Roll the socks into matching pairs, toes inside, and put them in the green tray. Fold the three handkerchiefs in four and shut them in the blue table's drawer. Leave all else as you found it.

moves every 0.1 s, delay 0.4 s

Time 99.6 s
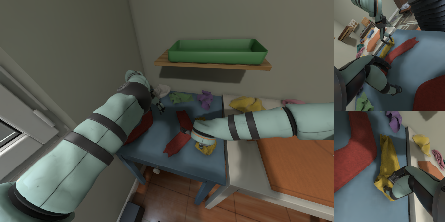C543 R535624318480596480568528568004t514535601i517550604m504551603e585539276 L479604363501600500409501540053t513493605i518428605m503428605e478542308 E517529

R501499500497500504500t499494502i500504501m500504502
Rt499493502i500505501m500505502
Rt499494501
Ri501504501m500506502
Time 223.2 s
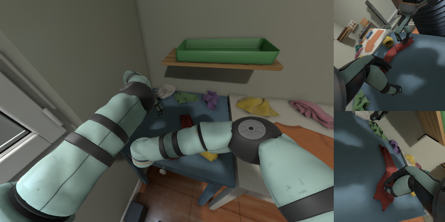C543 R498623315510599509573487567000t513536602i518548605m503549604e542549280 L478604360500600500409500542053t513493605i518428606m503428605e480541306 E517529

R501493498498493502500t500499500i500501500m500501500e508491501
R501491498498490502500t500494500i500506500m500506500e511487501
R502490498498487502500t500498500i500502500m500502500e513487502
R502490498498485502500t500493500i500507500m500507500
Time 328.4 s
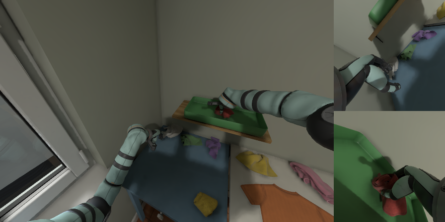C532 R580588387510597520542478588016t513526604i517554606m503554606e580533286 L487623363509599515451517415040t513487604i518435605m504434605e439623284 E517529

R499504498495500503500
R499501497497500501500
R500500497
R501499497
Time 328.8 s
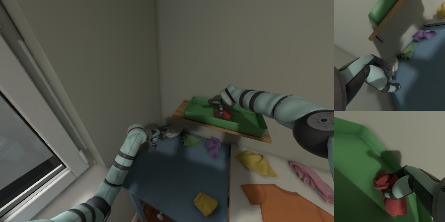C532 R580591387504600508543491590016t513526604i517554606m503554606e577539288 L487623363509599515451517415040t513487604i518435605m504434605e439623284 E517529

hold
hold
hold
hold
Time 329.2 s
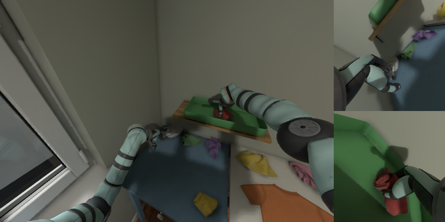C532 R579592387502600503543497590016t513526604i517553606m503554606e574543289 L487623363509599515451517415040t513487604i518435605m504434605e439623284 E517529

hold
R500498498t499499500i500500499m500500499
R501498498t499493501i500506500m500506500
R501499498501500500500t500497500i500503500m500502500
R501499499t500492500i500507500m500506500
R501498499501500500500t500498500i500501500m500501500
R500498499502500499500t500493500i500506500m500506500
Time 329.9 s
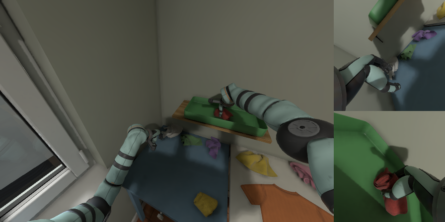C532 R579592387502600503543496590016t513526604i517553605m503554606e573544290 L487623363509599515451517415040t513487604i518435605m504434605e439623284 E517529

R501498499t500499500i500501500m500501500
Rt500494500i500507500m500506500
R500499498501500500500t500499500i500501500m500501500
Rt500494500i500507500m500506500
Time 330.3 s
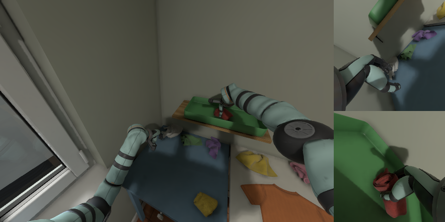C532 R580592388502600504543495590028t513519605i517559605m503560605e573544290 L487623363509599515451517415040t513487604i518435605m504434605e439623284 E517529

R501499496501500499500t500499500i500501500m500501500
R501498496t500493500i500506500m500506500
R500497497501500500500t500498500i500501500m500501500
R500497497t500493500i500506500m500506500
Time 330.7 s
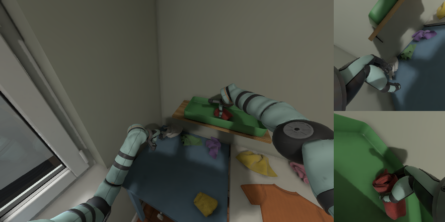C532 R580592388503600506543493590036t513515605i517564605m503564606e572545290 L487623363509599515451517415040t513487604i518435605m504434605e439623284 E517529

R500497497501500500500t500499500i500501500m500502500
R500496497t500493500i500507500m500507500
R500496497501500499500t500498500i500502500m500502500
R500496497t500493500i500507500m500507500
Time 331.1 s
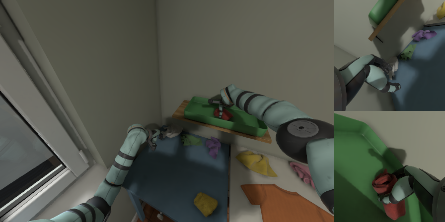C532 R580592388504600507543492590045t512510605i518568606m503568606e574543289 L487623363509599515451517415040t513487604i518435605m504434605e439623284 E517529

R500495496501500500500t500497500i500503500m500503500
R500492496502500500500t500492500i500508500m500508500
R500487496503500499500t500496500i500503500m500503500
R499481494t500492500i500508500m500508500
